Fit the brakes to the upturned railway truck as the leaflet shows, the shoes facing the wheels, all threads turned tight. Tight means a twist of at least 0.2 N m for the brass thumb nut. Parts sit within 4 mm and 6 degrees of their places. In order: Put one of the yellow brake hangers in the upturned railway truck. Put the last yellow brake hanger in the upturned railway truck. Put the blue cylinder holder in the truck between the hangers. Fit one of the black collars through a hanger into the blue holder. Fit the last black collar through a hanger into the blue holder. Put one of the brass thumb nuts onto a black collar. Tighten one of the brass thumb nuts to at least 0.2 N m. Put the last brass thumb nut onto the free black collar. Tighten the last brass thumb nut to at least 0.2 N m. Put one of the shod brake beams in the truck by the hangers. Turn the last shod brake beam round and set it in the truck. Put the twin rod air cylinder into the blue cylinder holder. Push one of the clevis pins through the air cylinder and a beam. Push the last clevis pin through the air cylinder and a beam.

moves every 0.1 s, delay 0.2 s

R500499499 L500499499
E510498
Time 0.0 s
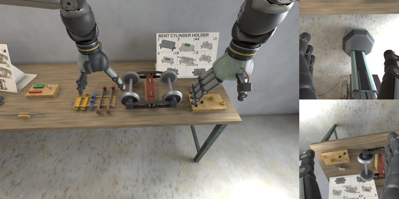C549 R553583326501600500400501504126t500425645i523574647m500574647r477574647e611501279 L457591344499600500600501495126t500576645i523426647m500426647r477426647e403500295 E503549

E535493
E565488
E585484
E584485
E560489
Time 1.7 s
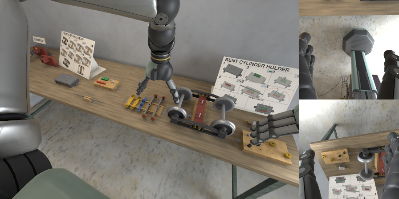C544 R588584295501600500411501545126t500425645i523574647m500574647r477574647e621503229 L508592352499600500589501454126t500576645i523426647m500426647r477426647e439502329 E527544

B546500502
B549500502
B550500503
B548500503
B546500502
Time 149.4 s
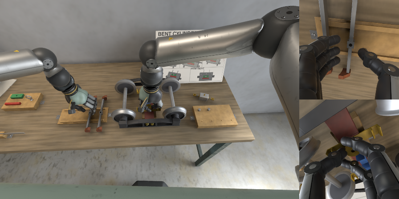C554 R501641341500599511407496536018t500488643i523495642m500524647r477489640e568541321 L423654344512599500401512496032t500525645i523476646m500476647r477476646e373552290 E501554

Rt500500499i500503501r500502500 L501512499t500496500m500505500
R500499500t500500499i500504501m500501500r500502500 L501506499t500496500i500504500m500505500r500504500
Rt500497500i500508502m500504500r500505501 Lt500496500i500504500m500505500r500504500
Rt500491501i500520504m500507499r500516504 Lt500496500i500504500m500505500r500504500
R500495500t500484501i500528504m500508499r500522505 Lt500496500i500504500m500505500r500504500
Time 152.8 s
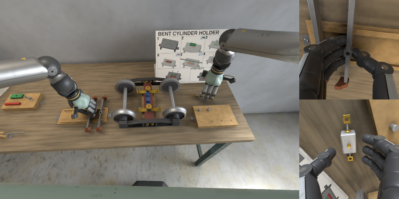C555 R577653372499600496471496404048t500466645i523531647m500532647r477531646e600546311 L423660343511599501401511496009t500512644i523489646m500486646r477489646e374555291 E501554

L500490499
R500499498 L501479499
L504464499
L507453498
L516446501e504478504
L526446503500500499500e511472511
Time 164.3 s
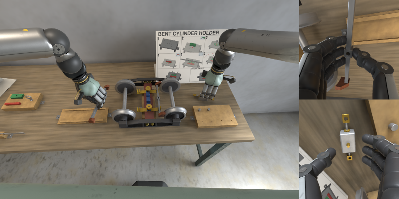C555 R577653372499600496471496404048t500466645i523531647m500532647r477531646e600546311 L441635345512599498404512526009t500513644i523489646m500486647r477490646e381539298 E501554

L528481505500549500500e536481521
L528487504500549500500e538484520
L528491504501549500500e539485518
L528494504501549500500e541487517
L527496504501549500500e541489515
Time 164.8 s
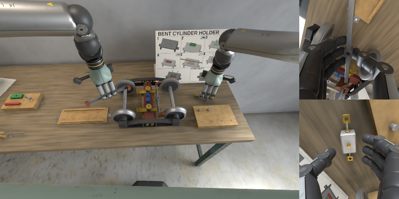C555 R577653372499600496471496404048t500466645i523531647m500532647r477531646e600546311 L455624347505599490461511592009t500513644i523489646m500486647r477490646e397527307 E501554

L527498504501549500500t500478489e542488512
L528498504501550500500
L527498504501550500500
L527497503501550500500
L527500503501549500500
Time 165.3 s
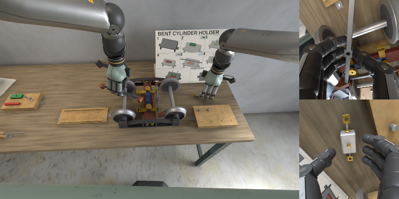C555 R577653372499600496471496404048t500466645i523531647m500532647r477531646e599546311 L470624350495599491550511586009t500513644i523489646m500486647r477490646e418520314 E501554

L527504504501549500500
L523513503500544501500
L517526502500533500500e523518509
L510531500501521500500e513524510
L503526500501509500500e505523508
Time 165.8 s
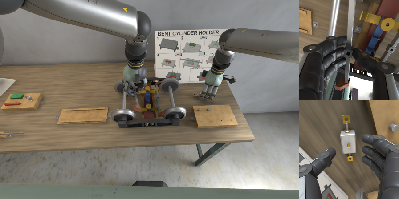C555 R577653372499600496471496404048t500466645i523531647m500532647r477531646e599546311 L484628353488599498598512517009t500513644i523489646m500486647r477490646e437516316 E501554

L499515499e501516505
Le499509503
hold
hold
hold
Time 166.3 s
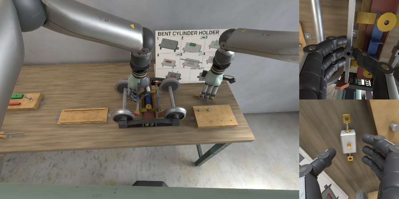C555 R577653372499600496471496404048t500466645i523531647m500532647r477531646e599546311 L486638353489599500599511504009t500513644i523489646m500486647r477490646e440526319 E501554

hold
hold
L498499499
hold
hold
hold
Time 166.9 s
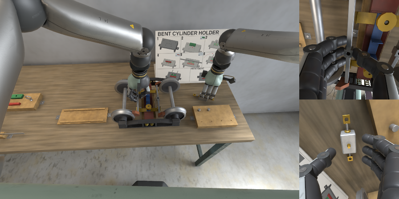C555 R577653372499600496471496404048t500466645i523531647m500532647r477531646e599546311 L485638353489599500599511505009t500513644i523489646m500486647r477490646e440526319 E501554

L499499499500501500500
L500501499499501501500
L500503499498501502500
L500504499499501502500
L500504498
L499504498
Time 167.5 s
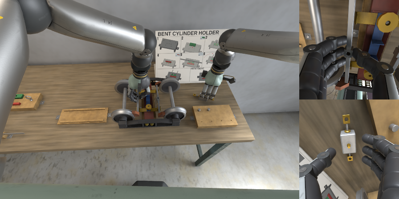C555 R577653372499600496471496404048t500466645i523531647m500532647r477531646e599546311 L486640353487599498599513503009t500513644i523489646m500486647r477490646e442527320 E501554

L499504498
L499504499t500479490i500510496
L499504499
L499504499
L499502498e501509502
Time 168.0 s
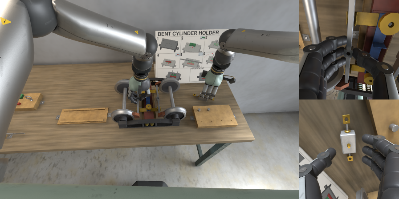C555 R577653372499600496471496404048t500466645i523531647m500532647r477531646e599546311 L486643353486599498599514503009t500513644i523489646m500486647r477490646e443529320 E501554

L499500498e501508502
Le502504501
hold
Lt500480491i500509496m500515494r500512495
R499504498 L499500499t500490496i500505498m500507497r500506497
R499512498m500499500 Lt500501500i500500501m500501500r500500501
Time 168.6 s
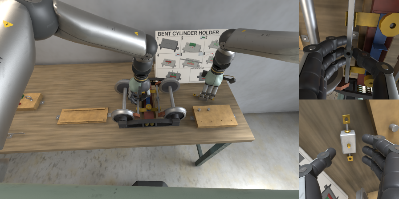C555 R577653372499600496471496404048t500466645i523531647m500532647r477531646e599546311 L486644353486599499599514503009t500513644i523489646m500487647r477490646e442531321 E501554

R499516498500499501500t500504500i500496500m500496500r500496500 Li500499500m500499500r500499500
R499517499t500508500i500493500m500492500r500493500
R499511499t500510500i500490500m500490500r500490500 Lt500500499i500499499m500499499r500499499
R499504499t500502500i500499500m500499500r500499500 Lt500501500i500498500m500499500r500498500
R499500499t500510497i500495499m500495498r500495499 L499499498t500505500i500494500m500495500r500494500
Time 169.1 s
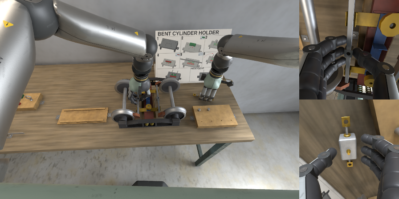C555 R577660372498600496472495404041t500469645i523528647m500528647r477528646e598550312 L486644353486599499599514503012t500515645i523488646m500485647r477488646e442531321 E501554

Rt500502500i500498500m500498500r500498500 Lt500509500i500492500m500493499r500491500
Ri500495500m500495500r500496500 L499493499m500495499
Rt500503500i500499500m500499500r500499500 L499485499t500504501i500496501
Rt500516495i500493498m500493498r500493498 L496473498t500501500
Rt500527488i500488496m500488496r500488496 L491462497500500499500
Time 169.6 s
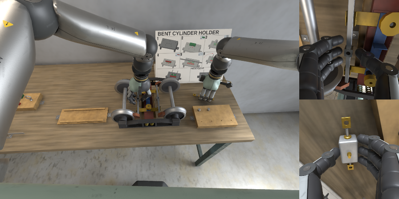C555 R577661372498600496472495404030t500475645i523523647m500523647r477523646e598551312 L486643353486599499599514503025t500522645i523480646m500479646r477481646e442530321 E501554

Rt500528486i500486495m500486495r500486495 L477462492500500498500
Rt500527487i500485495m500485495r500485495 L458472485500500497500
Rt500525489 L446482481500500496500
L442488479500500495500
L443492479500500495500e436501476
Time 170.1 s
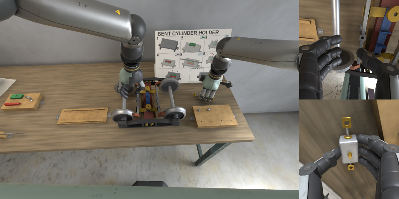C555 R576661372498600496472495404026t500478644i523522646m500522646r477522646e597551312 L476627350489599499599511503027t500523645i523478647m500478646r477479646e427519316 E501554

L443492479499500496500e437507472
L447492480499500497500e445506470
L452493482500500497500e455504469
Rt500524490r500486496 L463494486500500497500
L475496490
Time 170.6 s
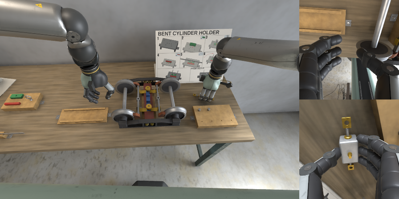C555 R577661372498600496472495404026t500478644i523522646m500522646r477522646e598551312 L446622340497600499600503503027t500523645i523478647m500478646r477479646e393518301 E501554

L487497494
hold
hold
hold
hold
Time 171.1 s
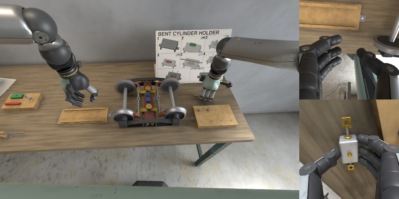C555 R577661372498600496472495404026t500478644i523522646m500522646r477522646e598552312 L435621335500600499600500502027t500523645i523478647m500478646r477479646e382520292 E501554

hold
Rt500523491i500486496m500486496
hold
hold
R500489498r500487496
R500478498t500523491i500487496m500487496
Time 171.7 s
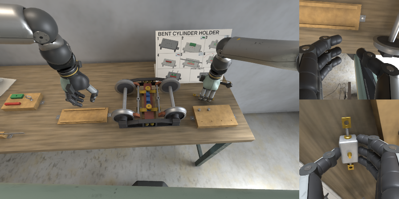C555 R577661372498600496472495404026t500478644i523522646m500522646r477522646e598552312 L435621335500600499600500503027t500523645i523478647m500478646r477479646e382519292 E501554

R500469499t500522491r500488496
R499463498
R496455498
R490453496500499500500
R471464492500496500500
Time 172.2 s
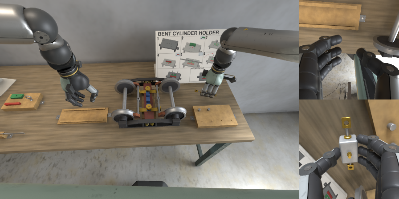C555 R577649372498600496472496404026t500478644i523522647m500522646r477522646e601545310 L435621335500600499600500503027t500523645i523478647m500478646r477479646e382519292 E501554

R451478488500494500500e482485507
R440488485499493499500
R437491485499492499500
R438494485500492500500
R439494485500492501500
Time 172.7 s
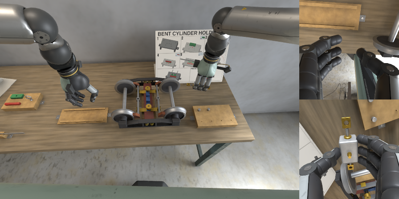C555 R558633368499600496479496402026t500478644i523521647m500522646r477522646e596534311 L435620336500600499600500503027t500523645i523478647m500478646r477479646e382519292 E501554

R440494485500492501500
R439494485500492500500
R438494485500492500500e455496509
R439493485500492501500
R444494486500493501500e453495504
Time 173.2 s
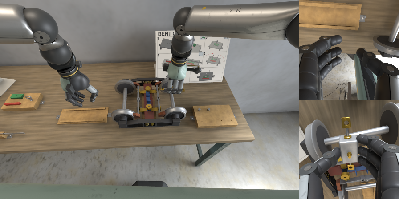C555 R525630360500600496494496400026t500478644i523521647m500522646r477522646e578534317 L435621335500600499600500503027t500523645i523478647m500478646r477479646e382519292 E501554

R454498488500494500500e455494501
R473505493500496500500e471499500
R491511497
R502509499
hold
